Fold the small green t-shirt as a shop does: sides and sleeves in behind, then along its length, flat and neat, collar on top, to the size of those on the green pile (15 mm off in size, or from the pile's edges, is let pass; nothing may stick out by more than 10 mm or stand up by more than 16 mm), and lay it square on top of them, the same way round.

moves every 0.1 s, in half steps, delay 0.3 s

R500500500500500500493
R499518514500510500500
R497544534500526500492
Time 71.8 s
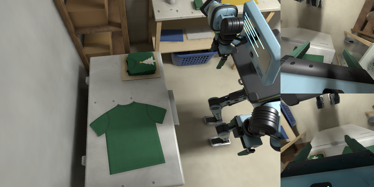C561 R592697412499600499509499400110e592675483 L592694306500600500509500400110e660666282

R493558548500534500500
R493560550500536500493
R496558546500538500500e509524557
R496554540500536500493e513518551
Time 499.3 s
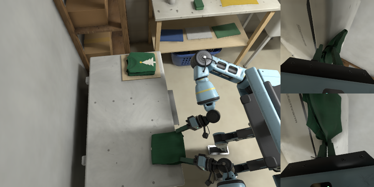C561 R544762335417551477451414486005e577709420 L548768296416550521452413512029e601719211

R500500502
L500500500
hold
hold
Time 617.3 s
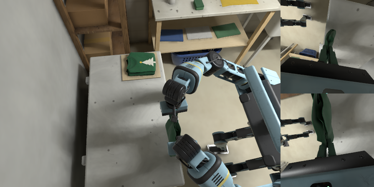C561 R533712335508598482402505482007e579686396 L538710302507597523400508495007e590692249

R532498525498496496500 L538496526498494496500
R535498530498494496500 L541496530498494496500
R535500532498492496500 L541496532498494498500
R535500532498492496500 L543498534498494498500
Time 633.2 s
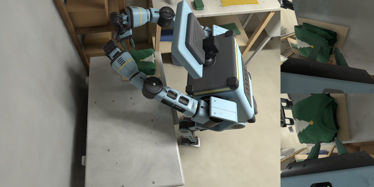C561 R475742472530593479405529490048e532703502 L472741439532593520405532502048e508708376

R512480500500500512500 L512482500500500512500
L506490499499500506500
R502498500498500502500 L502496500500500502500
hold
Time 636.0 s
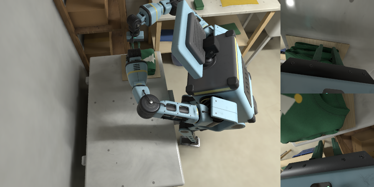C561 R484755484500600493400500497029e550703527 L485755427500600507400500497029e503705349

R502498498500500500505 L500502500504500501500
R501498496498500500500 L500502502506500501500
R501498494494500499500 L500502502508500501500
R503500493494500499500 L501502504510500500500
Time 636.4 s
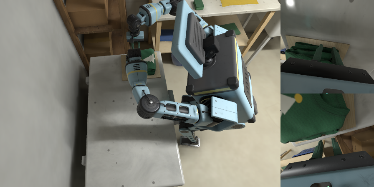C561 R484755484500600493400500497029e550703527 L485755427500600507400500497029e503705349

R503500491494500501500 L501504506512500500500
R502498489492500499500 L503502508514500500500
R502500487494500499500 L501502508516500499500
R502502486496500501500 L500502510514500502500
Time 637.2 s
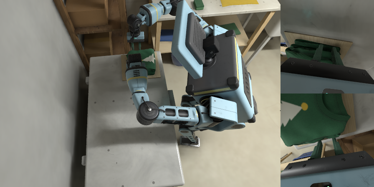C561 R485755480500599485400500497034e551704528 L486756429499597524400500497029e502710341

R499500494 L500500510e499502506
hold
L500500502
hold
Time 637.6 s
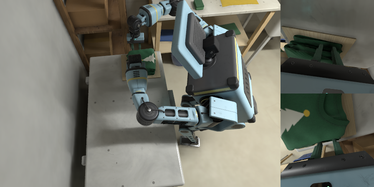C561 R485755477501599483400500497034e550704527 L486757434499595530400500497029e502711342

hold
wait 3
R501500504 L501500494
R500500510 L500500488498500500500
R500500514502500500500 L499498484496500501500
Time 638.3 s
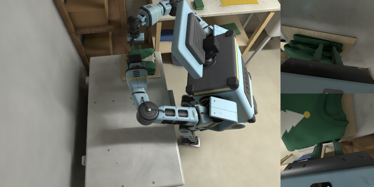C561 R485755477501599483400500497034e550704527 L485757434499595531400500497029e502711342

R499498518 L500496480494500499500
R499496518504500501500 L500494478492500499500
R499494518506500501500 L501492482490500500500
R499490518506500499500 L501490484488500500500
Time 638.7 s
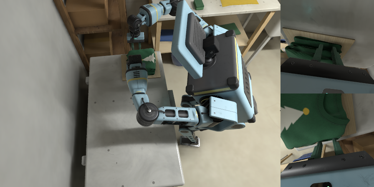C561 R485755479501599484400500497034e551704528 L486756431499596529400500497029e502711341

R499488516506500499500 L500488488488500500500
R500490512 L501488492492500499500
R499492508502500502500 L501492494494500499500
R501494504 L499496496
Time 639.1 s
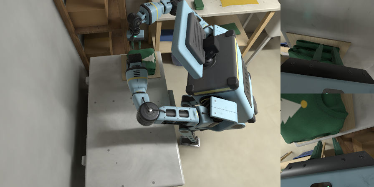C561 R484752483501599488400500497034e551703528 L486754427499598520400500497029e503707341

R500496500502500500500
R500500500
hold
R500498500500500500497 L500496500
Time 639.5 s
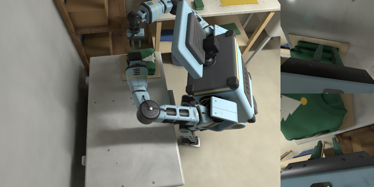C561 R485751485500599489400500497034e552703528 L486753426500598517400500497029e503706342

R502488498498500500497 L500486502
R501476496 L502474502502500502497
R503470495498500500500e506482497 L505466503504500501500
R507470493496500499497 L507466505504500499500e505480503
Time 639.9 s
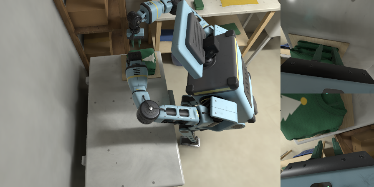C561 R485751484501599490400500497031e552703528 L486752426500599517400500497029e503706342

R511472492496500499500 L512470508504500499500e506478501
R515478491496500501500 L514474512504500499497e504486501
R524480488494500501500 L523480514506500499500
R532484484492500499496 L530484521508500501500
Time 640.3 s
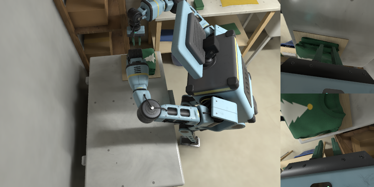C561 R486744483501599487400500497028e552700528 L487745427499598520400500497026e504703342

R542488484494500499500 L539486528508500501500
R548490483494500499500 L544488533508500501497
R549492481492500499500 L547490534508502501500
R547496478492500499496 L547494534508502501500
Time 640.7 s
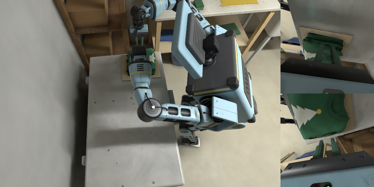C561 R492740480500598483400500497024e556699530 L493741431499597525400500497023e504701342

R544500474492500499500 L543500537508500499500e502496520
R542504472494500499500 L539506538508500499497e502496522
R538510473494500499500 L535510536508500499500e501498518
R532514476492500499496 L532512533508500501500e500504520
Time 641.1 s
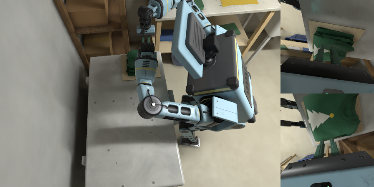C561 R502739476500597477400500497020e562699535 L503739439499595531400499497020e505700345

R521516482494500499500 L523516524506500501500e498508514
R512516490496500499500 L513518516504500499497
R505520493e505500503 L505520507
R502524498e503504504 L502524502
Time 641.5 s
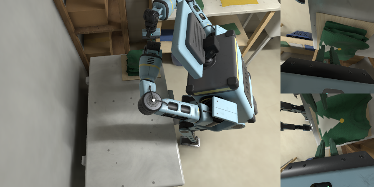C561 R511742470500596472400500497016e566701538 L511742447499593536400500497017e505700351

R502524500e501510504 L500524500
R502524500500500500497e501510504 L500522500
R500520500 L500520500
R498518500 L500518500
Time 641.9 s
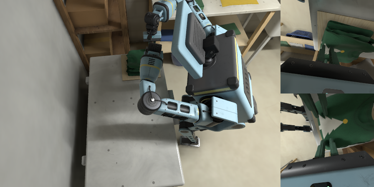C561 R511746469501596471400500497016e566702539 L511746448499593537400500497014e504701351

R500516500 L500516500
R500514500 L500512500
R500510502 L500508500
R500506502 L500506500
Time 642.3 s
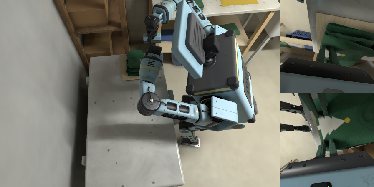C561 R511751469501596471400500497013e566704539 L511751448499593537400500497014e504704351

R500504500 L500504500
hold
R500496500 L500496500
R500490500 L500490500
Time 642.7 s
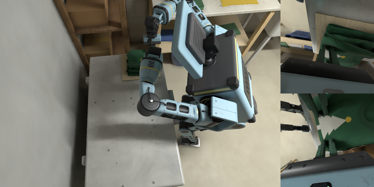C561 R511752469501596471400500497013e566705540 L511752448499593537400500497014e503705351

R500482500 L500482500
R500476500 L500476500
R500470500 L498470500
R500468498 L498468500
